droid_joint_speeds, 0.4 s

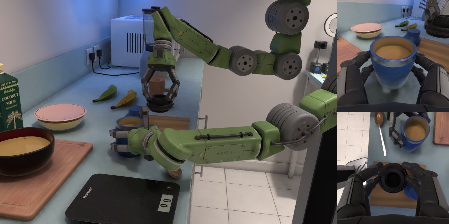R joints 2 -6 88 39 87 -147 86, 546 -104 133, 12 43 -89, 96 -27 0, 40, tips 19 -28 147, 18 28 146, -18 36 148, -18 -36 148. L joints 4 14 39 38 102 -95 33, 650 1 51, 26 -93 -27, -96 -26 0, 76, tips 19 46 147, 18 -46 146, -18 -47 147, -18 48 147. Torso joints 709. Base. Camera 745 843 437, -22 -91 -34, -97 22 4

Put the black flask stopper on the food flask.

[-0.28, 0.95, -0.52, -0.46, -0.13, 0.15, -0.05, 0.68, 0.000, 0.000, 0.000, 0.000, 0.000, 0.000, 0.000, -0.015, -0.005, 0.000, 0.015, -0.005, 0.00, -0.01, 0.01, 0.01, 0.00, 0.00, 0.01, 0.51, 0.000, 0.000, 0.000, 0.000, 0.000, 0.000, 0.000, 0.000, 0.000, 0.000, 0.000, 0.000, -0.001, 0.000, 0.000, 0.000]
